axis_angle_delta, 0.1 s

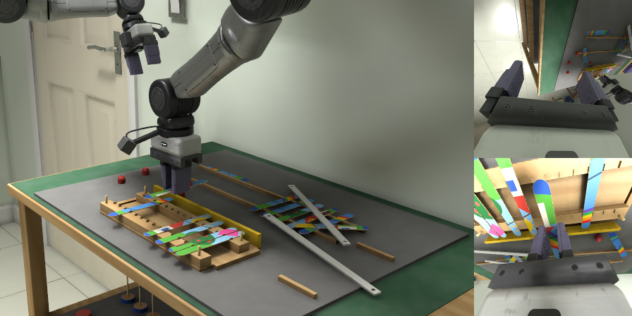R 108 -246 90, 1 0 -100, -32 95 0, 17. L 222 330 235, 10 -39 -92, 22 -89 40, 94. Base. Camera -268 -1322 492, 41 87 -29, 91 -42 1

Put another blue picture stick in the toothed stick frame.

right position: -2.5 -1.7 -1.0; rotation: 0.11 0.21 -0.97 2.0; gripper: 1.4
left position: 0.0 0.0 0.0
base: 0.0 0.0 0.0
